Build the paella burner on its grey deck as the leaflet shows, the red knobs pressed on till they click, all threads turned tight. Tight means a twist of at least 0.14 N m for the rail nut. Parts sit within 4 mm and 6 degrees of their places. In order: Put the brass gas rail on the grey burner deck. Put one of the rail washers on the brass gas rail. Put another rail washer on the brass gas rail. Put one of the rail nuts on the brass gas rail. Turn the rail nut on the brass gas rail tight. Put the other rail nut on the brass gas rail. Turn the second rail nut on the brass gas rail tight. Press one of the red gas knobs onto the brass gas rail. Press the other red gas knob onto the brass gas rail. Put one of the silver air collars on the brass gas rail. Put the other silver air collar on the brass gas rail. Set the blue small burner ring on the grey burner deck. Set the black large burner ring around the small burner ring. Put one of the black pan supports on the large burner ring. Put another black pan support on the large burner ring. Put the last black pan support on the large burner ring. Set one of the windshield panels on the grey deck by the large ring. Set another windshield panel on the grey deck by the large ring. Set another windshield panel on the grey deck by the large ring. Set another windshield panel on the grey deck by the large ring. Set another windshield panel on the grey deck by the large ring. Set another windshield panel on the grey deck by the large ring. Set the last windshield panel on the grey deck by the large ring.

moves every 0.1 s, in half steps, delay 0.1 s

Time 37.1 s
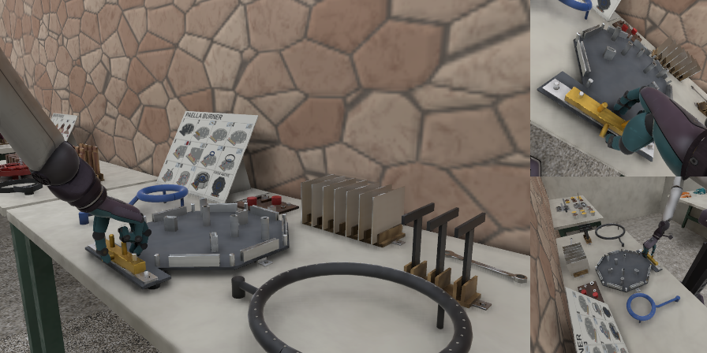C512 R425579451496600505568499573046t515516624i523577625m506577626r490540562l479539556e399458374

R498468500r500500502
R498446500l500500501
R498430500l500500501
R497428510r500501501
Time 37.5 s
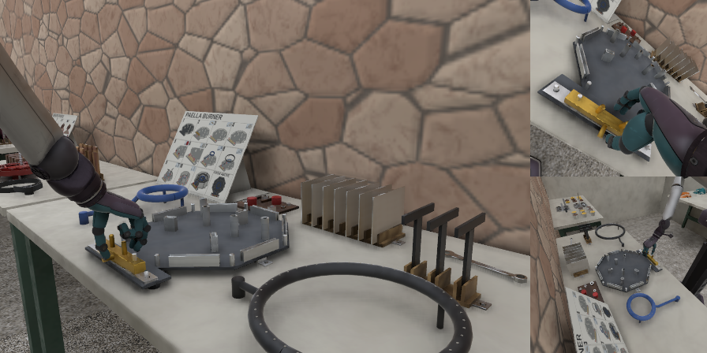C512 R425576451496600505568499573046t515516624i523577625m506577626r490540565l478539558e398454374

R497436530500502500500
R497444567498504498500e527446564
R497446605498508498500e547446604
R497444627498510498500e552442631
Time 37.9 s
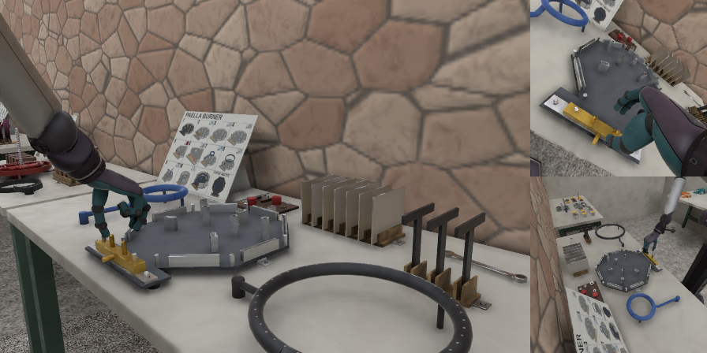C512 R425566454496600505569499572046t515516624i523577625m506577626r490540566l478539559e399443379

R496444635498510498500e547440644
R496454615498510498500e533452627
R497470585e524472594
R497484551
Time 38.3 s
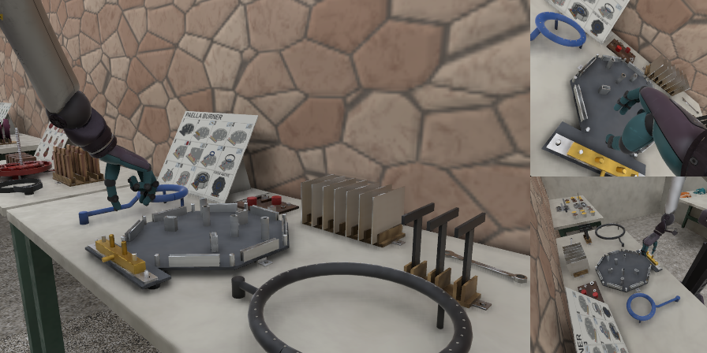C512 R425558474497600504573500569046t515516624i523577625m506577626r490540566l478539559e406435399

R496492524500502498500
R497496510
hold
hold
